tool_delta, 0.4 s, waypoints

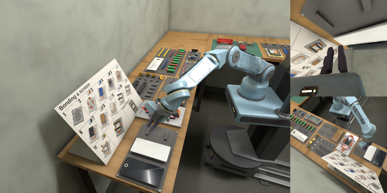R 12 543 501, -52 84 -15, 64 27 -72, 13. Base. Camera 619, -2 60 80, 100 3 0

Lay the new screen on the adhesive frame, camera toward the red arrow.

R443555525527472426500 B500500500
